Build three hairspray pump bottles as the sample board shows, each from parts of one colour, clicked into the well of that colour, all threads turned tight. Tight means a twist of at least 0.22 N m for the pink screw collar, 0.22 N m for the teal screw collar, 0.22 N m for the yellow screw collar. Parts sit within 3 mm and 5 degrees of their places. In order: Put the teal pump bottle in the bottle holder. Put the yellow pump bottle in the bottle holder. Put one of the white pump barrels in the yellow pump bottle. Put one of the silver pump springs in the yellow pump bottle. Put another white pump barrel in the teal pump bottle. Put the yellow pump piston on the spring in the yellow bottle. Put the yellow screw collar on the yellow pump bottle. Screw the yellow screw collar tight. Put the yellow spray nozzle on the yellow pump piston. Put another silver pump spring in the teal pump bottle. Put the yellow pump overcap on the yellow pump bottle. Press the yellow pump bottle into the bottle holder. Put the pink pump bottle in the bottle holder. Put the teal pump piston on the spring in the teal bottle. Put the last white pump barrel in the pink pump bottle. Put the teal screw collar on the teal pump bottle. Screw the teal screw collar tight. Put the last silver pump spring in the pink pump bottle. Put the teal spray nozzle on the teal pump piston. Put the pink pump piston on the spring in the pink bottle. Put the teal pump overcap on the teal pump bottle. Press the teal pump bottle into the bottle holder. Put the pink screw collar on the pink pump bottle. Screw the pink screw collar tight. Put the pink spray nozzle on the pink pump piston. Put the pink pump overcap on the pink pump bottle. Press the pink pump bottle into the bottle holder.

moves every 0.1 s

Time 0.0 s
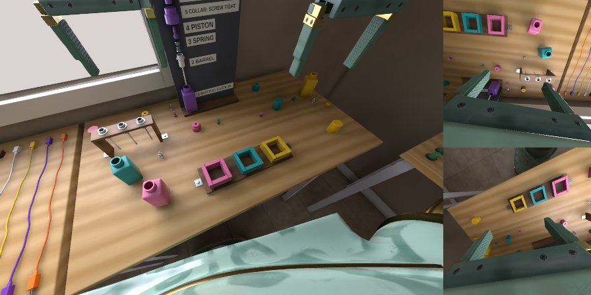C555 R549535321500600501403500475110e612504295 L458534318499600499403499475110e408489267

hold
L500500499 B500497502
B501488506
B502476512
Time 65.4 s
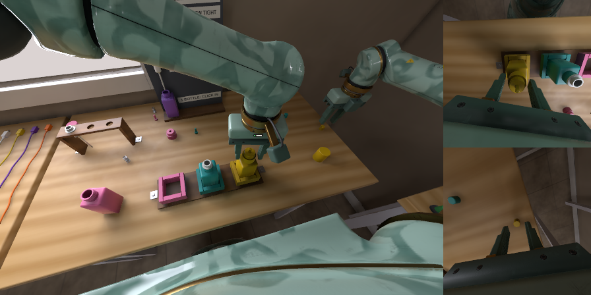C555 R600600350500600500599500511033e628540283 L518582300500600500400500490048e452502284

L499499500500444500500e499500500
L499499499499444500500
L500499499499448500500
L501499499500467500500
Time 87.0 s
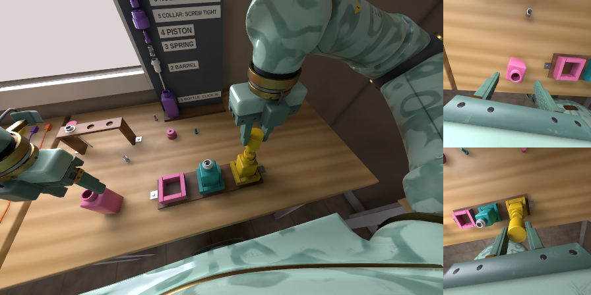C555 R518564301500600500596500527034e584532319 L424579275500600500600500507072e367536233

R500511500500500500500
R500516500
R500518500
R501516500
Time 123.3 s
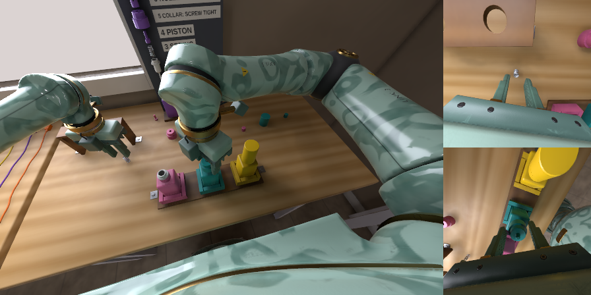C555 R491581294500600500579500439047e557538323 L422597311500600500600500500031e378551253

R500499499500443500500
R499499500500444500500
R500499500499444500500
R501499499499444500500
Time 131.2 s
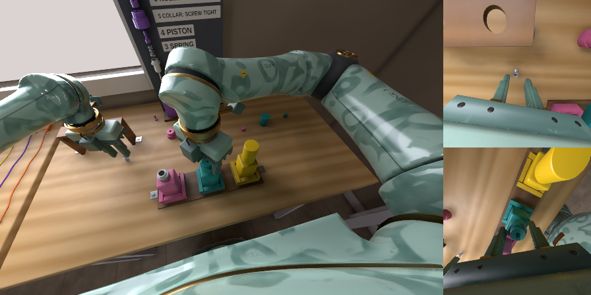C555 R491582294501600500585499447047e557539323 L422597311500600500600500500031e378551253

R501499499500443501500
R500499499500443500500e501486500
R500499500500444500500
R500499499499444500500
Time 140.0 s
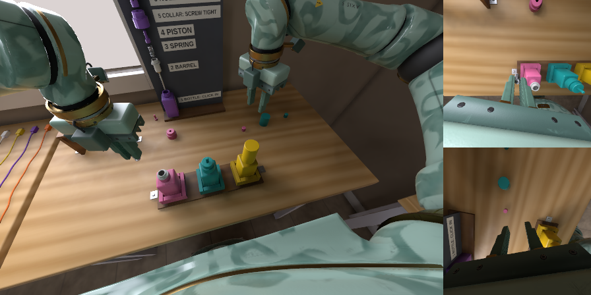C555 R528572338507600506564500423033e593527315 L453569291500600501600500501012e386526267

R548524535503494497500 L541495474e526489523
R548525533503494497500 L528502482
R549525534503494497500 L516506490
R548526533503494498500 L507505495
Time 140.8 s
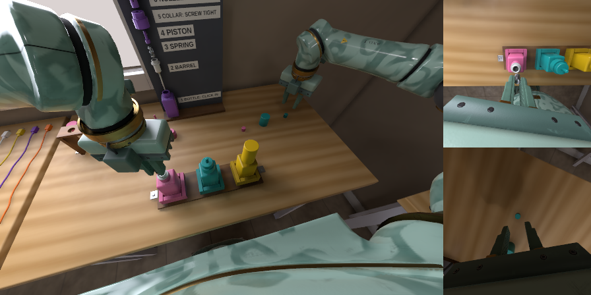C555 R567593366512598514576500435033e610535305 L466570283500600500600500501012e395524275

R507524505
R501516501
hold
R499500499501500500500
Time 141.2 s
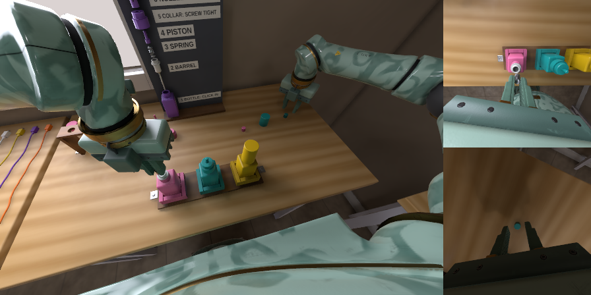C555 R569600368513598515577500436033e610538305 L466570283500600500600500501012e395524275

hold
hold
hold
hold
R500506500 L498501503
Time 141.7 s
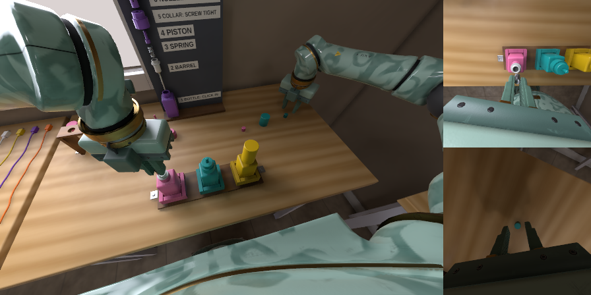C555 R569600368513598515577500436033e610538305 L466570283500600500600500501012e395524275

R499513500 L496503506
R499515499 L496505505
R499512499 L497505503
R500509499 L499506501
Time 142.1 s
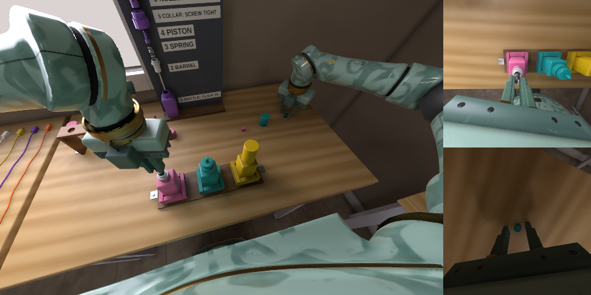C555 R569606367513598515577500436033e609541305 L465572285500600500600500501012e394526274

R500507500 L500509500
R500505500 L500511499
R500503500500500500467 L500511499
L500508499
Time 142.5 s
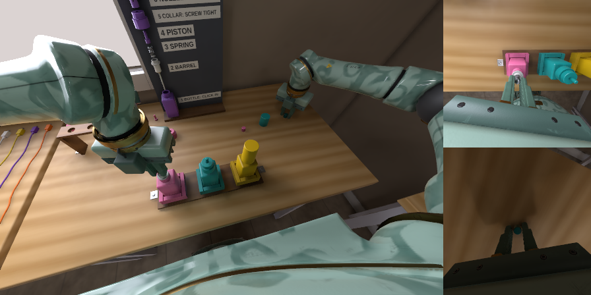C555 R569608368513598515577500436015e609542305 L465577285500600500600500500012e394530275

R500500499 L500504500500500500518
L500502500
L500501499
hold
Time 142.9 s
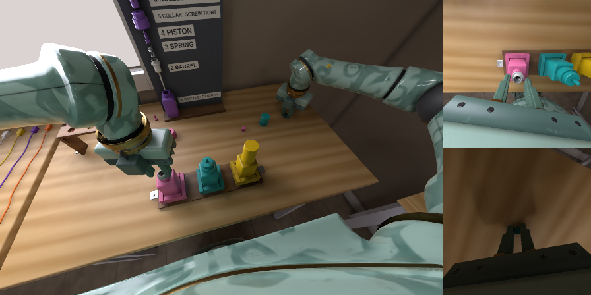C555 R569608368513598515577500436015e609542305 L465578285500600500600500500030e394531275

R500498499
R498488498
R494477496 L500498500
R483472487 L499490502502499500500
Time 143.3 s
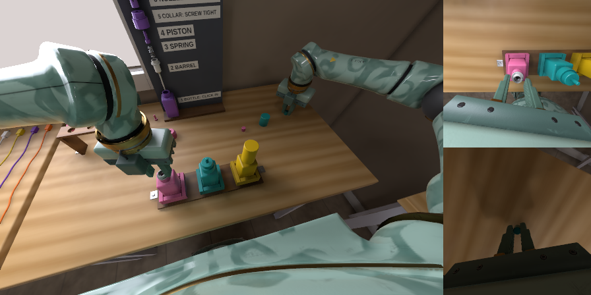C555 R566602366513598515577500436015e609540305 L465577285500600500600500501030e394531275

R470472477 L497483507503498500500
R462471472 L491487520505496500500
R458471469 L485494535507494500500
R456471468 L480499546509493501500
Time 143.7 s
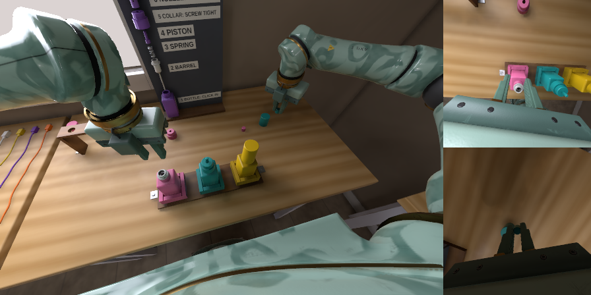C555 R550589354513598516577501436015e607535307 L460573297499600509600500508030e392528273

R455471468 L478501552511493501497
R456471468 L477505554511492501500e498520499
R456470467 L476508555511492502500e501524501
R456472466 L477512554512492503500
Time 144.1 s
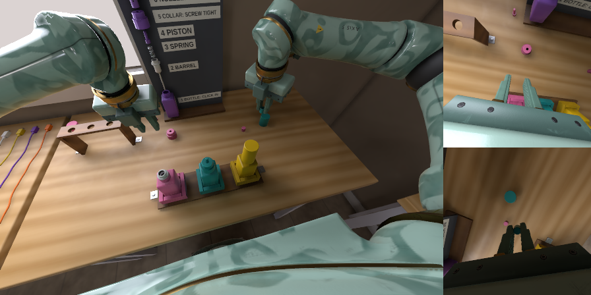C555 R531576340512598516577501436015e596529314 L450575321495597523598500519027e391535272

R457474465 L477515553512492503500
R458477462499500500500 L477517552512492503500
R459482459 L477519551511493503500
R460486455 L478519551511493503500
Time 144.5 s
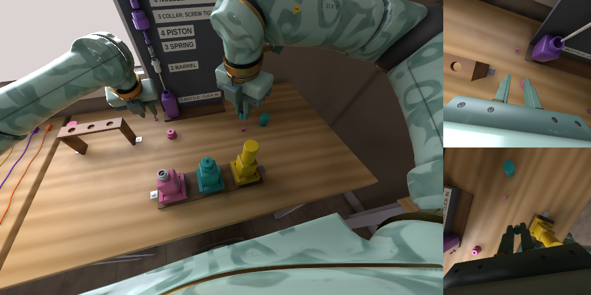C555 R513568323513598516577500436015e580523320 L440583343488592537595500530027e394545274

R463491452 L479519549511492504500
R465495450500500500500 L482518541510493504500
R466498449 L487518530509495503500
R468499452 L493520517506497502500
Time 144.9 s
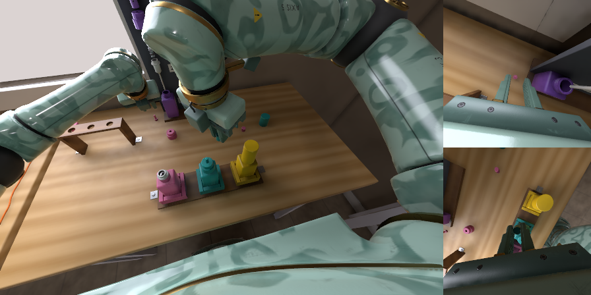C555 R497566302513598516577501436015e559521322 L433591360480586546592500539027e400552277

R472501457e455498496 L498520506504499501500
R482505469e468501496 L501513501
R490507482e482506498 L501504499
R496505493499500500500e492505499
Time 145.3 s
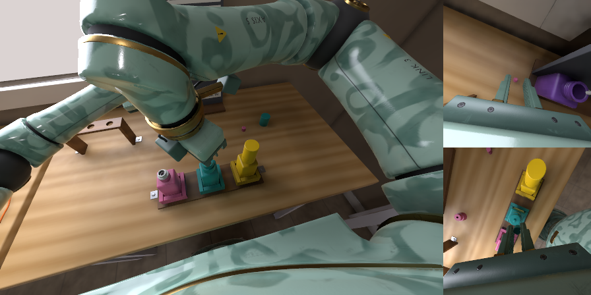C555 R491567290513598516577500436015e545522321 L433596360479585548592500540027e401556276

Re498503500
hold
L500500500
hold
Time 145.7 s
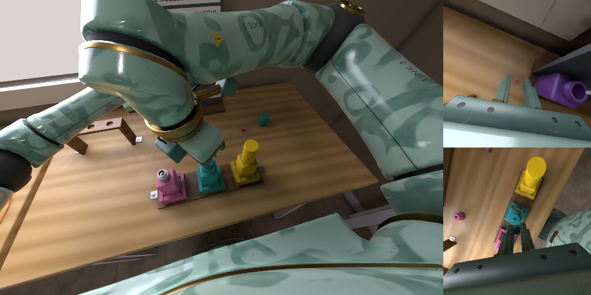C555 R490568290513598515577500436015e544523321 L433596360480585548592500539027e401556276

hold
hold
R501501503
R503502507
R503503508
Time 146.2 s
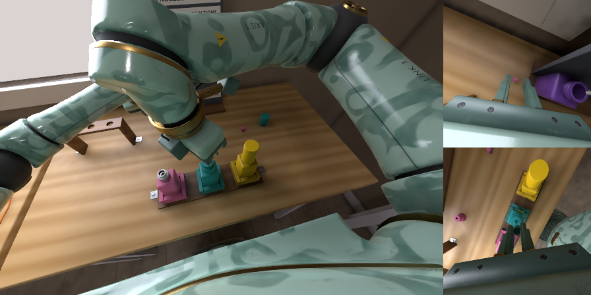C555 R491569293513598515577500436015e546523321 L433596360480585548592500539027e401556276

R503503506
R502503504
R501503502
R500504501
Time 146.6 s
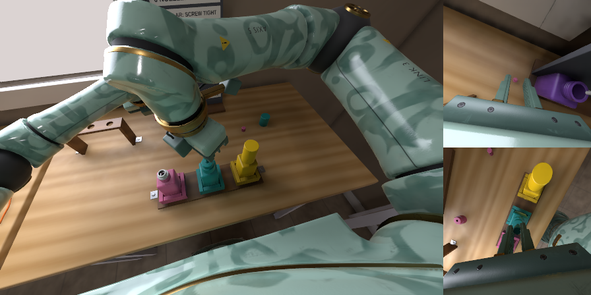C555 R492570294513598515577500436015e547524321 L433596360480585548592500539027e401556276

R500505500
R500506499
R500506499
R500507499
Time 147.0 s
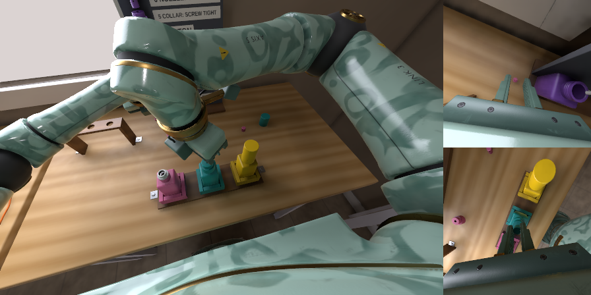C555 R491572294513598515577500436015e547525322 L433596360480585548592500539027e401556276

R501509500
R501511500
R501512500
R501510500
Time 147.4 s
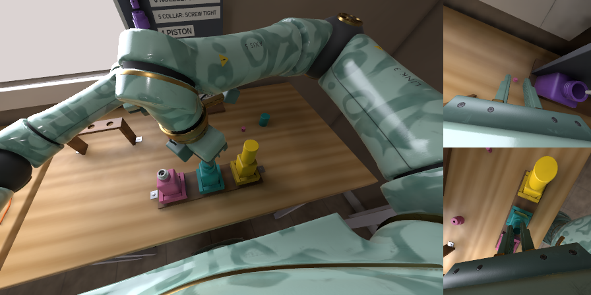C555 R491574295513598516577500436015e547527322 L433596361480585548592500539027e401556276

R501509500
R501507500
R501504500
hold
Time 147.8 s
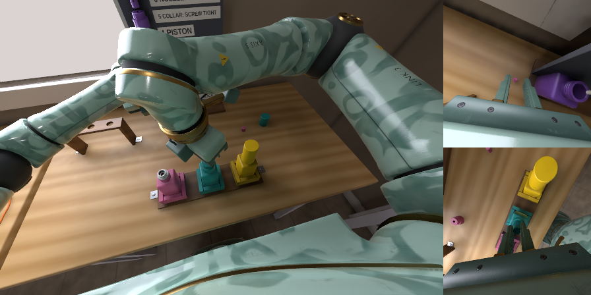C555 R492574294513598515577500436015e547526322 L433596360480585548592500539027e401556276

hold
R501501500 L500502500500508500500
R500499500500500500519 L499505500500515500500
L499506500500514500500
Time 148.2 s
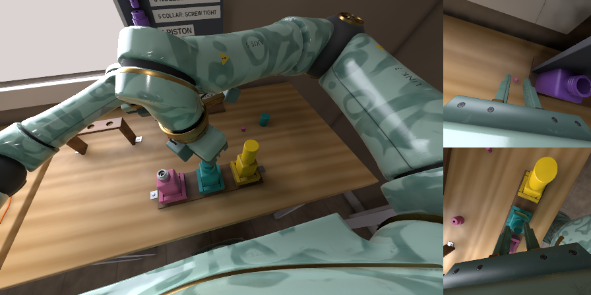C555 R492574294513598515577500436033e548526322 L433597360486585550596500527027e399557274

L500506500500509500500
L500510499500505500500
L500513499
L500512500
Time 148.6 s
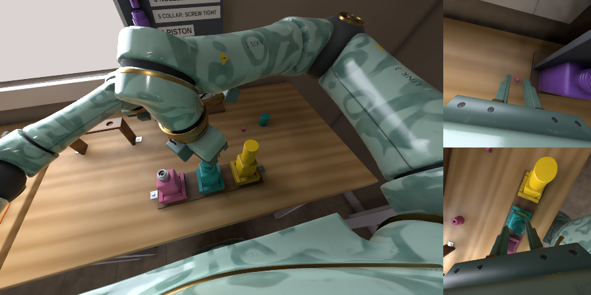C555 R492574294513598515577500436034e547526322 L433602360490585551598500520027e397559273

R500498499 L501510500
R501488499500499500500 L500506499
R501480501499497500500 L500503499500500500480
R504484510499494501500 L500501499
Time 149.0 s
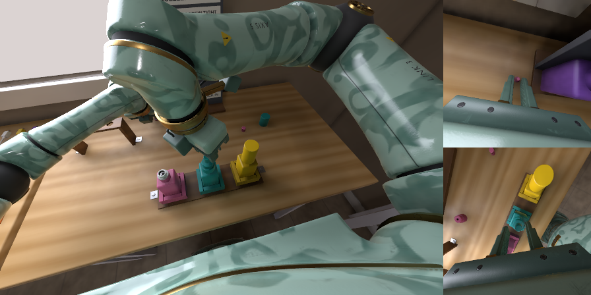C555 R492568295512598515579500439034e548523321 L433605361490585551598500520006e398560272

R507496520499490501500 L500501500
R512507533498486501500 L500501500500499500497
R515514543497482502520
R519517547497479502500
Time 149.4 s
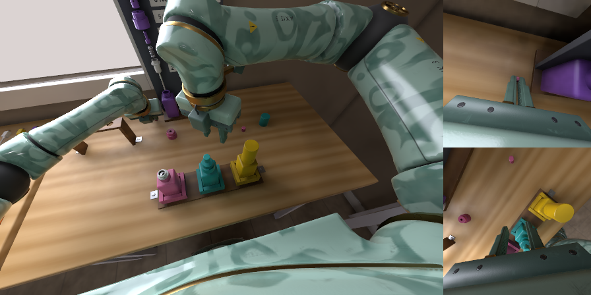C555 R497572311506599514591500459051e561523322 L433605360489585551598500521005e398560272

R522518548497478502500 L501499500500500500506
R525517547497478501500 L501489498
R530516546497478501500 L503476494500497500500
R534514543497478501500 L510470481500492500500
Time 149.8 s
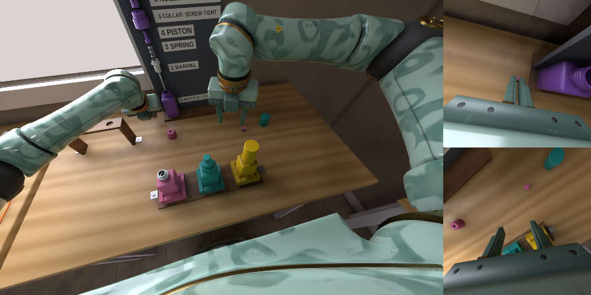C555 R509579331501600509600500491054e579527320 L434598358488585551597499524006e397558272

R538512540497478501500 L518470467499486500500
R541511537497479500500 L522470458499483500500
R544510535497478500500 L524469455499481500500
R547508531497478500500 L525468453499481500500
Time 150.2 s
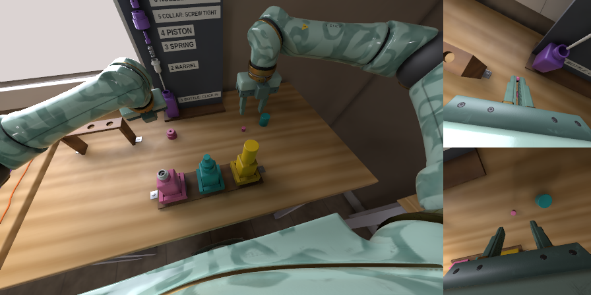C555 R528584348499600503597500524054e593529315 L443585340476585547588499548006e397551274

R547507527498479499500 L526468452499481500500e510452516
R539508521498482499500 L527470451499481500500e515439516
R529510516498486499500 L527472450499481500500
R515515508499491499500 L526477449498481500500
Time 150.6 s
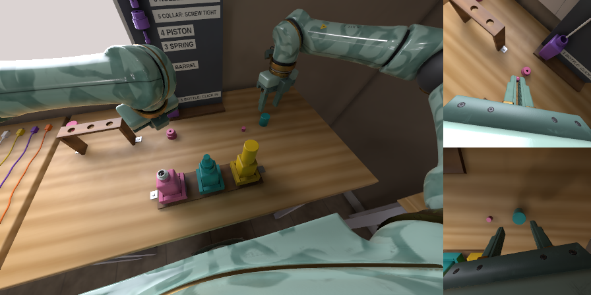C555 R543589357500600500588501547054e600529312 L454573319464585539572499570006e402527280

R505519502 L527482447498480500500
R501513500501499500500 L528488445498480500500
L529493444499481500500e544454500
L527497447499482500500e542466499
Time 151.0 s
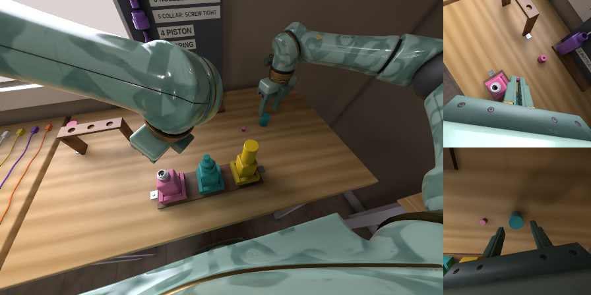C555 R544594357500600500587500549054e600531312 L466568296454585527549499587006e419503282

R499499499 L524500453499484499500
L517504467499489499500
L510507481499493500500
L504506491
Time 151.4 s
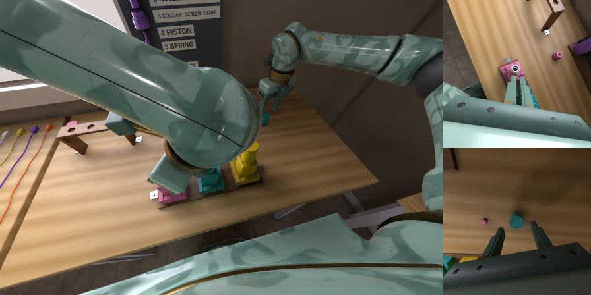C555 R544593357500600500587500549054e600531312 L472570284451585519536500593006e432495281

hold
hold
hold
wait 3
R499506500 L492501501
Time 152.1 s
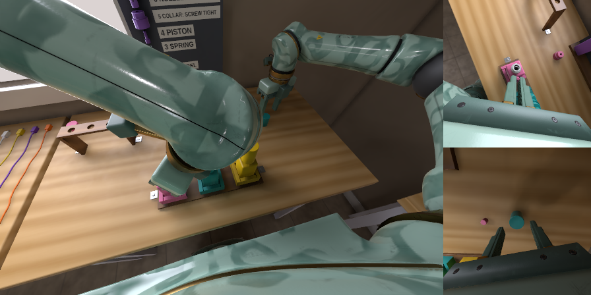C555 R543594357500600500587500548054e600531312 L472570284451585519535500593006e433496281

R499514501 L484502503
R499518501 L484503503
R500519500 L487502503
R500517499 L492502501500500500500
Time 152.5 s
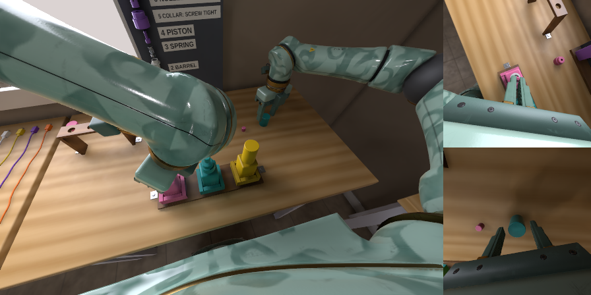C555 R543602357500600500587500548054e600535312 L466572286451585519535500594006e426497281

R500513499 L496502500
R500508500 L498503500
R500504500500500500460 L499505500
R500501499500500500460 L500506500
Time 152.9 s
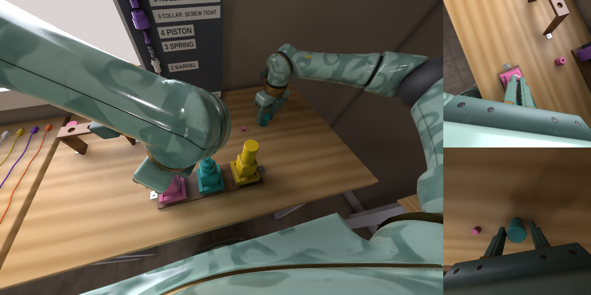C555 R543605357500600500587500549035e599537312 L465574286451585519535500593006e425498281

R500500499500500500460 L500506499
R500500500500500500490 L500505499
R500500500500500500490 L500503500500500500518
R500500499500500500490 L500502500
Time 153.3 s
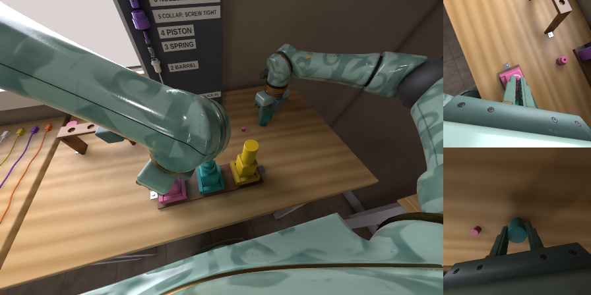C555 R543605357500600500587500548034e599537312 L465576286451585518535500594022e426500282

hold
hold
R500498499
R498487498
R494474495 L500498499
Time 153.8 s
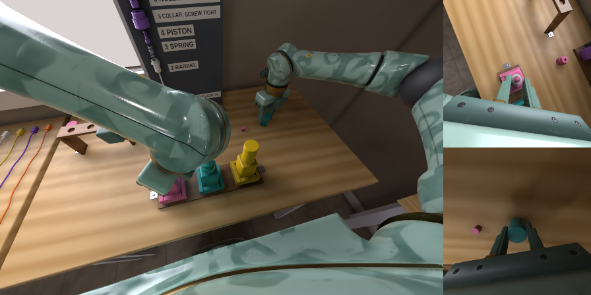C555 R543603357500600500587500549034e599536312 L465576286451585518535500594024e426500282

R484467484500502500500 L500489499e496495497
R473465473500504499500 L498482502500498499500
R466463467500504499500 L490487511499490497500
R463462465499504500500 L481495520498480494500
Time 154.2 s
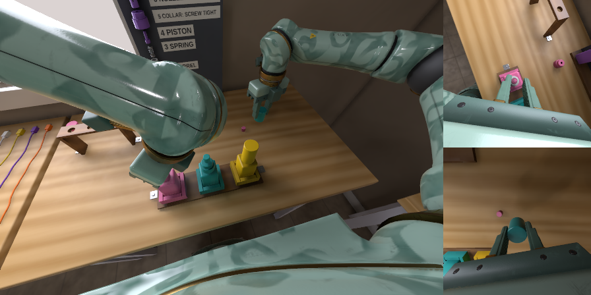C555 R532588347500600501590499544034e597529314 L463571288452586515529500596024e422498280

R463463465499505500500 L476501529499471490500
R463463464499505500500 L475504536500466488529
R463463461499505500500 L480509541501464488500e474521498
R465466460499504500500 L487515543503463488500e483526503
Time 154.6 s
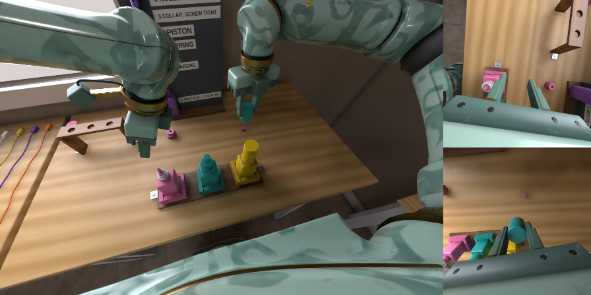C555 R517572331500600500593500538034e588522317 L454573303465594493481500598053e409504278

R466471456499504500500 L494520545505463488500
R468477451499505500500 L499522546506464489500
R471483446500505500500 L502522547508464490500
R475491443500504500500 L504524546510464491500
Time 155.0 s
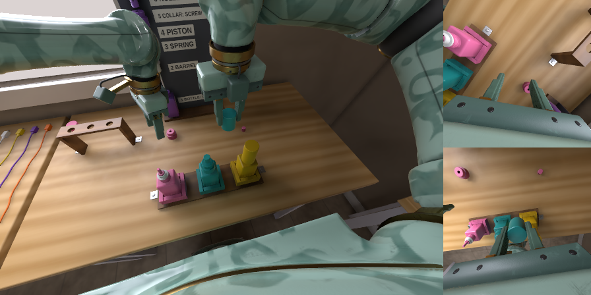C555 R503561310500600501595500531034e574516320 L452582323487598487432501573053e408515281

R479496445499504500500 L505524543511465492500
R483500449499504500500 L504525539511469494500
R488504464499503500500 L504525524508479497500
R493507479 L503524509505489498500
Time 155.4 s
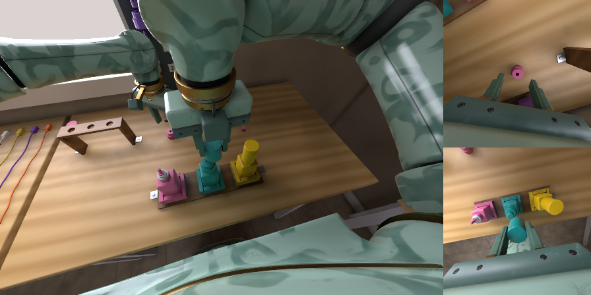C555 R495561290500600501597499526034e560517321 L453593339499600498407500537053e410523284

R497505490 L502515502503495499500
hold
hold
hold
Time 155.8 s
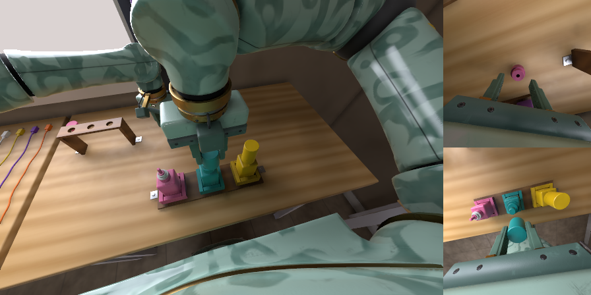C555 R494562288500600500597500526034e558518321 L454597339500600500405500532053e410525284

hold
hold
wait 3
R495502509
R491504517500501500500
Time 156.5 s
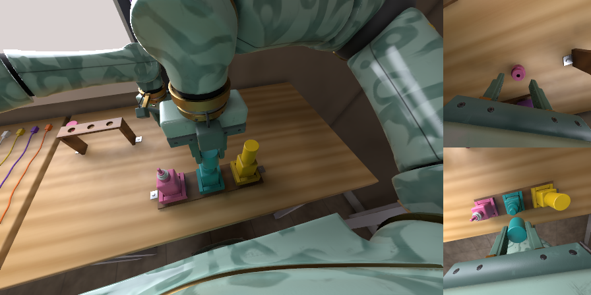C555 R493563289500600500597500526034e558518321 L454596339500600500405500533053e410525284

R492505515
R495506508
R498508503
R500511500
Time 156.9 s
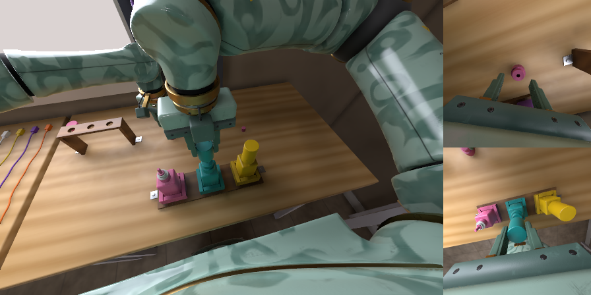C555 R491566294500600500597500525034e557519322 L454596339500600500405500533053e410525284

R500516499
R500519499
R500516500
R500511500
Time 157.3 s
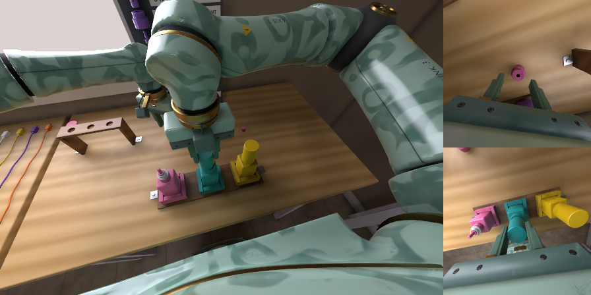C555 R491573294500600500597500525034e557524322 L454597339500600500405500533053e410525284

R500509499
R500509499
R500509500
R500512500
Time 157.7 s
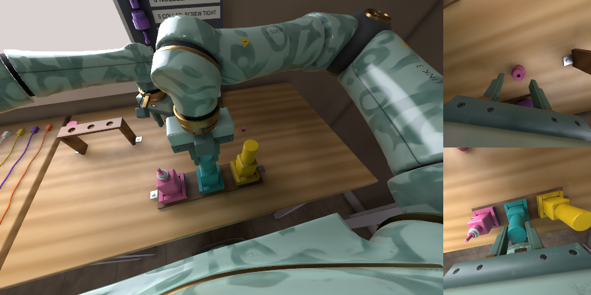C555 R491576294500600500597500525034e557526323 L454597339500600500405500533053e409526284

R500513500
R500512500
R500508500
R500505500
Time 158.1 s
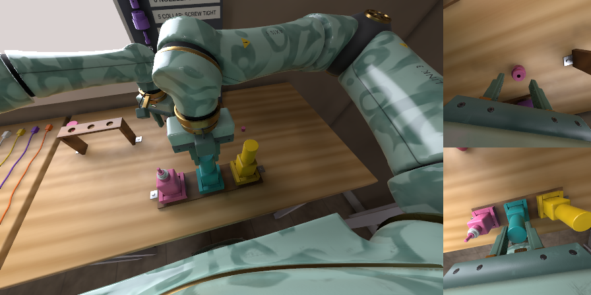C555 R491576294500600500597500525034e558526323 L454597339500600500405500533053e409526284

hold
hold
R500503499500500500500
R500501499 L500500500
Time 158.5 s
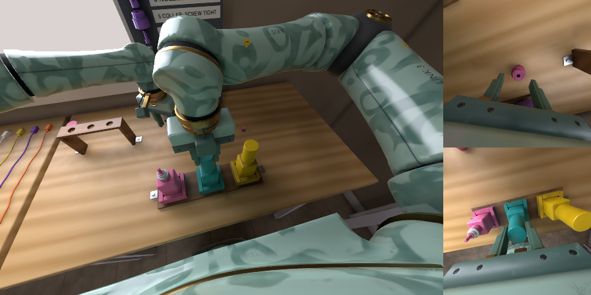C555 R491576294499600500597501525034e558526323 L454596339500600500405500533053e409525284

R500500499
R500499499
R500498499
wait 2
R500499499
R500500499500500500530
hold
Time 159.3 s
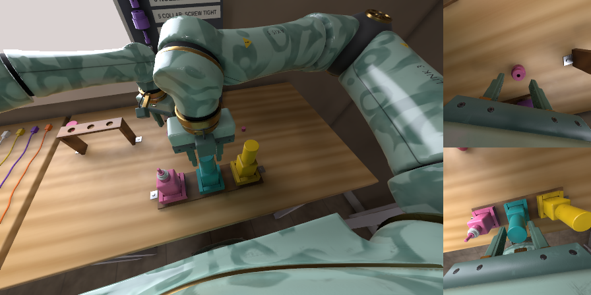C555 R491576294499600500597501525061e558526323 L454596339500600500405500533053e410525284

hold
hold
R500501500
R500509500
R500517500
